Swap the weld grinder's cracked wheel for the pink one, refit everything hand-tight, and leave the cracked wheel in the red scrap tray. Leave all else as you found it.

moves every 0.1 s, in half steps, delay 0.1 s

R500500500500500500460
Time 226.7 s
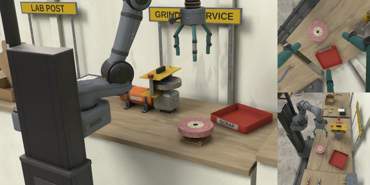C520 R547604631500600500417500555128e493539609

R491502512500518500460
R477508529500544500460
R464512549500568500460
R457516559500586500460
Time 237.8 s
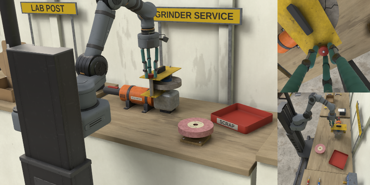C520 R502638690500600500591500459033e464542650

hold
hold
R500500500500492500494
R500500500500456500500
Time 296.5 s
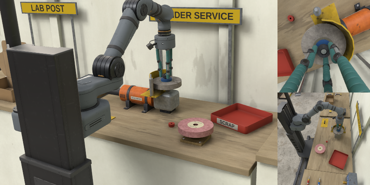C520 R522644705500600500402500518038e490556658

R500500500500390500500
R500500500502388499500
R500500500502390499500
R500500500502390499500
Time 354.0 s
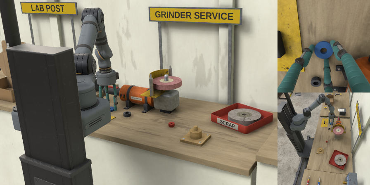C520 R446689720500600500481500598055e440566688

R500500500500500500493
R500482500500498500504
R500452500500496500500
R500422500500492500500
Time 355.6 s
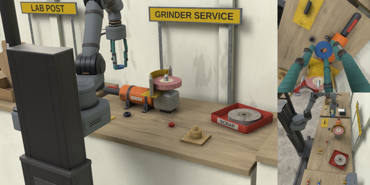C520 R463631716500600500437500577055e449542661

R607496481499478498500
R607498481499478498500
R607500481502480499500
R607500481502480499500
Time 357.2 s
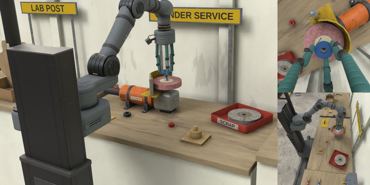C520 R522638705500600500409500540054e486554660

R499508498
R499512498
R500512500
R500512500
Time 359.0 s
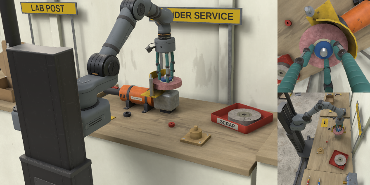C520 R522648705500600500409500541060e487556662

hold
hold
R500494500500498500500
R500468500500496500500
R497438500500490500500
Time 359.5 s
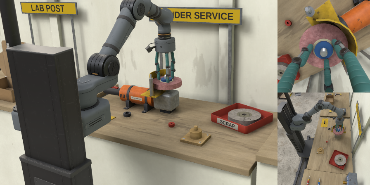C520 R522648705500600500408500540064e487556661

R484422495500478500500
R464424492500468500500
R432452488500464500500
R404484484498464501500
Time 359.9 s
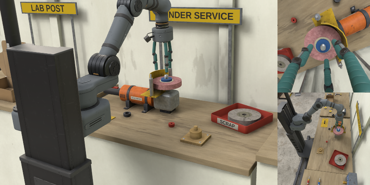C520 R519633705500600500403500526064e483550657

R390498482498466501500
R391502480498466501500
R393508479498464501500
R397516481498464501500
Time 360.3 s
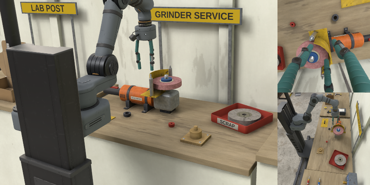C520 R497631701500600501400500500064e469541650

R409530485498462501500
R426544487498462501500
R441562491498462501500
R455576493498462501500
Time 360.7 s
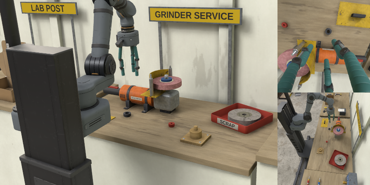C520 R477637697501600500404501472064e459538647

R472590496500464500500
R486602498500464500500
R494608499501464502500
R500606500501466502500
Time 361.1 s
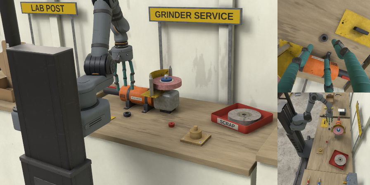C520 R470656696501600499416500446064e459541655

R502592499500472500500
R503572500502478499500
R501540502503488500500
R500512500
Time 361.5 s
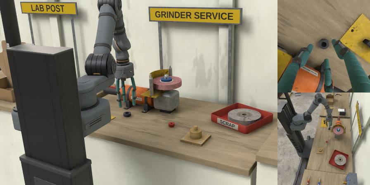C520 R470676696500600499430500429064e463551668

hold
R500498500500500500500
hold
hold
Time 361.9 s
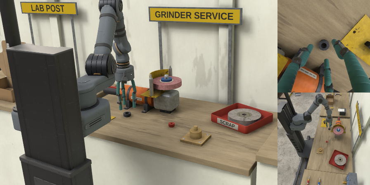C520 R470678696500600500431500428064e463552669

R500526500500500500492
R500548500
R500554500
R501544502
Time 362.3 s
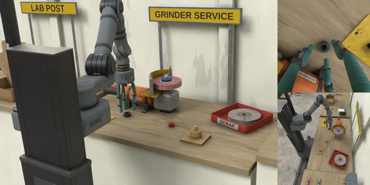C520 R470683696500600500431500428058e464555673

R500526500
hold
hold
hold
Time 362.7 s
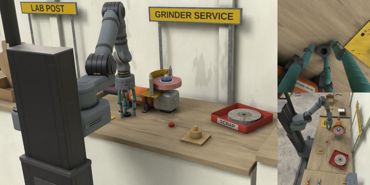C520 R470689696500600500431500428056e465560676

R500500500500500500477
hold
hold
hold
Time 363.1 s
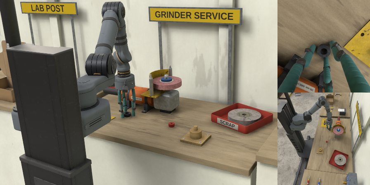C520 R470689696500600500431500428050e465559676

hold
hold
R500496500
R500468500500498500494
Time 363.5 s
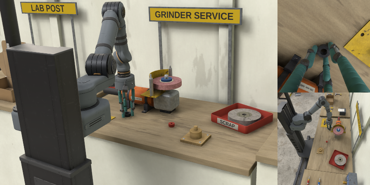C520 R470689696500600500431500428038e465559676

R500436500500492500500
R500410497500484500500
R500396497500476500500
R499392498500472500500
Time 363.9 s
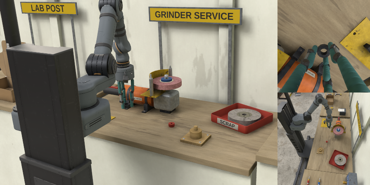C520 R470674696500600501437500422037e463551668

R500392500497470500500
R503394500497470500500
R510394503500470500500
R526398505500466500500
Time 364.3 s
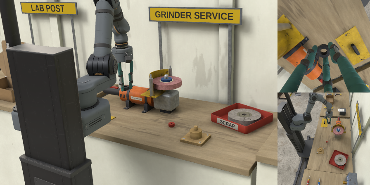C520 R471651696500600500456501410037e460541653

R548408507498464501500
R569428514497462500500
R587448518499464498500
R599470520500466500500
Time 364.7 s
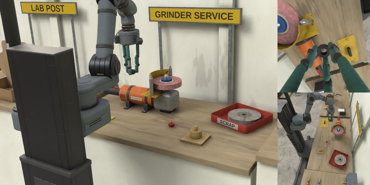C520 R482633698500600500481500402037e464538645

R607486518500468500500
R610496518502470499500
R609502520502472499500
R604510520502470499500
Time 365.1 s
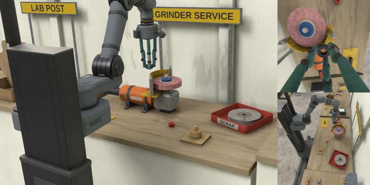C520 R505630702499600500504500400037e476544650

R597520518500470497500
R565536514500474497500
R532546506502478496500
R508532504
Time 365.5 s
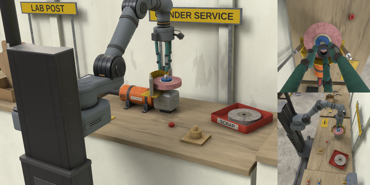C520 R522636705499600499524499403037e489554657

R498510501502496499500
hold
hold
hold
R500504500
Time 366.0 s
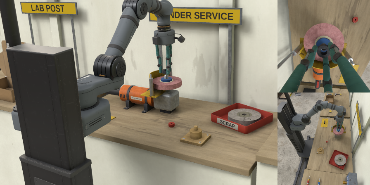C520 R522639706500600500528500404037e490554657

R500508500
R500512500
R499512498
R500510500
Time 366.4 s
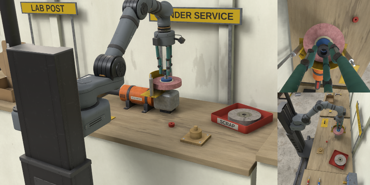C520 R522640706500600500528500404037e490555657

R500510500
R500510500
R500510500
hold
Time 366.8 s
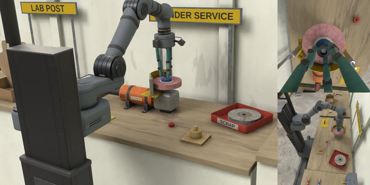C520 R522643705500600500528500404037e490555657

hold
R500500500500546500500
R500502500500592500500
R500502500500608500500
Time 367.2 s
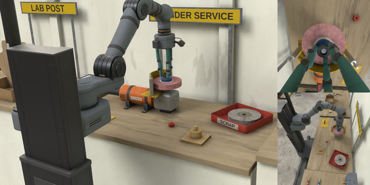C520 R522643705500600500524500403037e490555658

R502502499501610502500
R502502499501612502500
R502500499500610500500
R500500500500610500500
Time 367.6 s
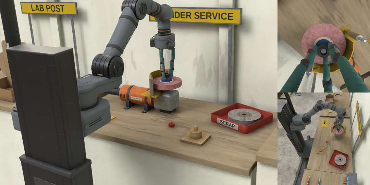C520 R522644705500600500438500421037e489555659

R500500500501612502500
R502500499501612502500
R502500499501610502500
R502500499501610502500
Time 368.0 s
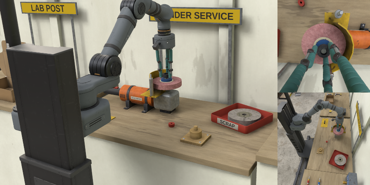C520 R522644705500600500400500492037e487555660

R502500499500610500500
R502500499500610500500
R502500499502610499500e486502508
R502500499502610499500
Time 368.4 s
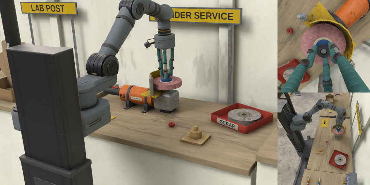C520 R522644705500600500420500559037e486555661

R502500499500610500500
R502500499501610502500
R502500499502610499500
R502500499500610500500
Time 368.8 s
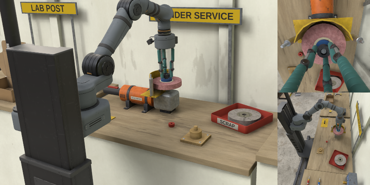C520 R522644705500600500499500600037e484556663

R502500499500610500500
R502500499500610500500
R502500499500610500500
R502500499500610500500
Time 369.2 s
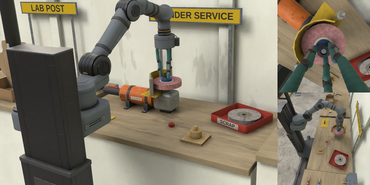C520 R522644705500600500565500576037e482557664

R502500499500610500500
R502500499500610500500
R502500499503612500500
R502500499503610500500
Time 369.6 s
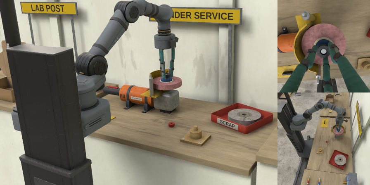C520 R522644706500600500600500504037e480559665

R502500499500602500500
R502500499500564500500
R502500499500524500500
hold
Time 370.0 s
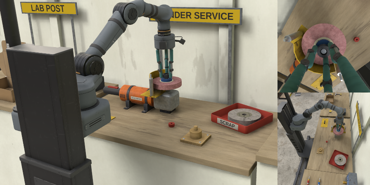C520 R522644706500600500573500432037e479560665

hold
R502500499500498500511
hold
hold
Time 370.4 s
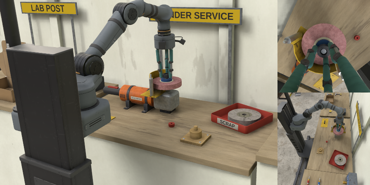C520 R522644706500600500572500430037e479560665

hold
R497500502500492500500
R498500501500454500500
R500500500500414500500
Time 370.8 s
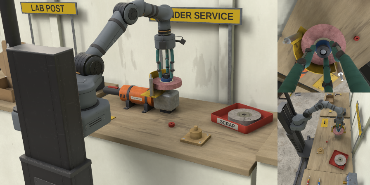C520 R522644705500600500573500432049e479560665

R500500500500394500500
R498500501500390500500
R498500501499390498500
R500500500499390498500
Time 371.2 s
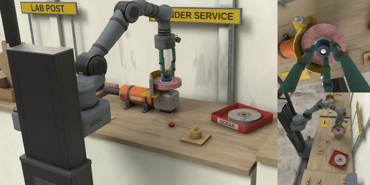C520 R522644705500600500600500497049e481558665

R500500500500390500500
R502500499500390500500
R500500500500388500500
R498500501500390500500
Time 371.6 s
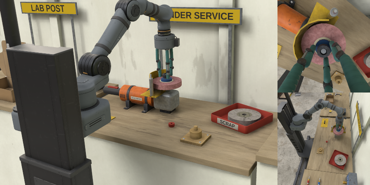C520 R522644705500600500577500564049e482556664

R500500500500390500500
R500500500500390500500
R500500500500390500500
R500500500500390500500
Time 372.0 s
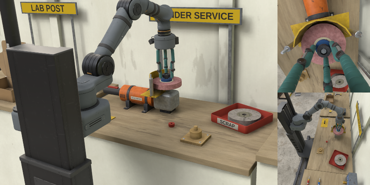C520 R522644705500600500505500600049e484555662

R500500500500390500500
R500500500500390500500
R500500500499390498500
R500500500499390498500
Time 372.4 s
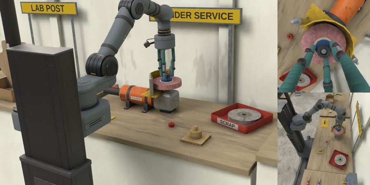C520 R522644705500600500423500564049e486555661

R500500500500390500500
R502500499500390500500
R500500500500390500500
R500498500500390500500
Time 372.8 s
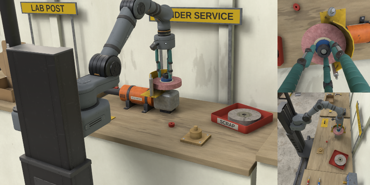C520 R522644705500600500401500487049e487554659

R500500500499392498500
R500500500499390498500
R498500501500388500500
R500500500500390500500
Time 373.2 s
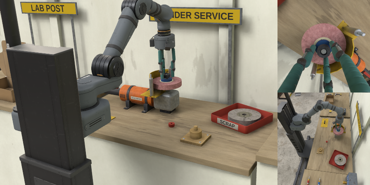C520 R522644705500600500442500419049e489555658

R502500499499392498500
R500500500499400498500
R498500501500436500500
R500500500500476500500
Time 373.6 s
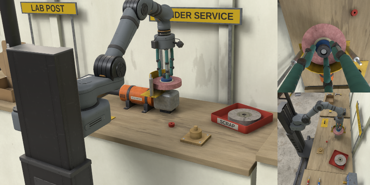C520 R522644705500600500518500402049e490555657

hold
hold
R500500500500500500484
hold
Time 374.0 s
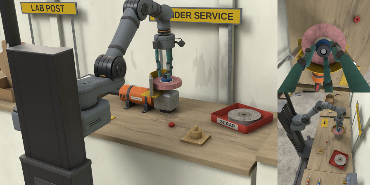C520 R522644705500600500528500404049e490555657

hold
hold
hold
R500500500
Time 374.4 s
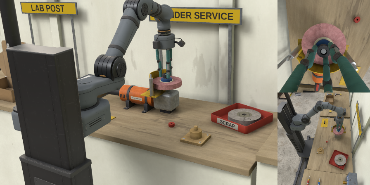C520 R522644705500600500528500404038e490555657

R500500500500508500494
R500500500500546500500
R500500500501588502500
R500500500501606502500
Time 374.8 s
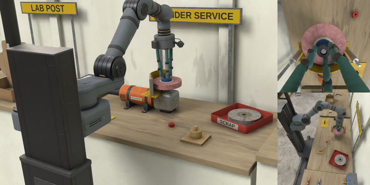C520 R522644705500600500514500401038e490555657

R500500500501610502500
R500500500501612502500e490496510
R500500500501612502500
R500500500501610502500
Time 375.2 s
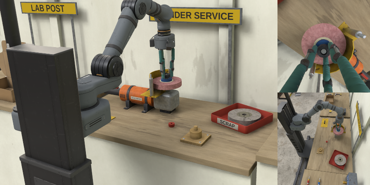C520 R522644705500600500431500428038e488555659

R500500500501610502500
R500500500501610502500
R500500500501610502500
R500500500501610502500
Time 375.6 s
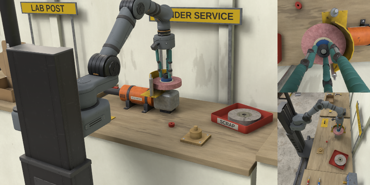C520 R522644705500600500400500501038e487555660

R500500500501612502500
R500500500503612500500
R500500500502610499500
R500500500500608500500
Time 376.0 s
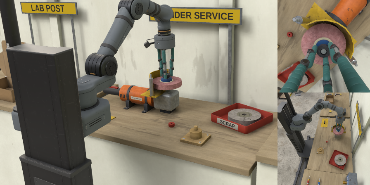C520 R522644705500600500434500575037e485555662

R500500500501610502500
R500500500500610500500
R500500500500610500500
R500500500500610500500
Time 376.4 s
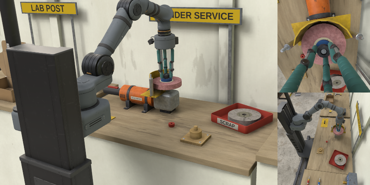C520 R522644706500600500499500600037e484556663

R500500500500610500500
R500500500501610502500
R500500500501610502500
R500500500500612500500
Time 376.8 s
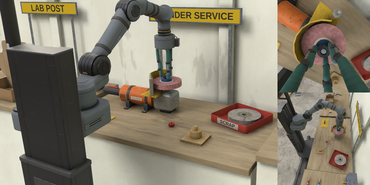C520 R522644706500600500579500561037e482557664

R500500500500610500500
R500500500502610499500
R500500500500612500500
R500500500500610500500
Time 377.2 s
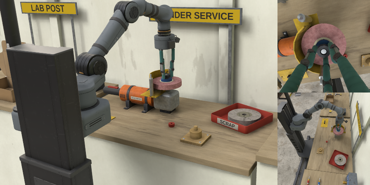C520 R522644706500600500600500494037e480559665

R500500500500602500500
R500500500501564502500
R500500500500524500500
hold
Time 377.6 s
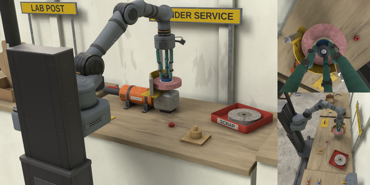C520 R522644706500600500573500432037e479560666

hold
R500500500500500500511
hold
hold
hold
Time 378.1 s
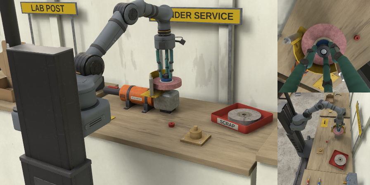C520 R522644706500600500572500431044e479560666

R500500500500492500500
R500500500500454500500
R500500500500414500500
R502500499500394500500
